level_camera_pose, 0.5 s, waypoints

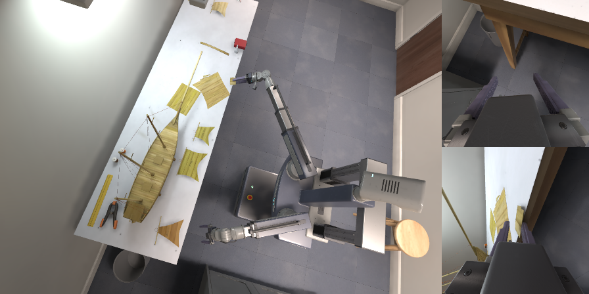R 240 1307 907, -89 46 6, 46 89 -3, 26. L 23 1398 -178, -52 85 -8, -16 0 99, 80. Camera 2077, 10 96 28, 99 -10 0
R560827477411546506546589497026 L506850205448585492484500599080

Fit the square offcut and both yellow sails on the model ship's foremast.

R560826477411546505546589498000
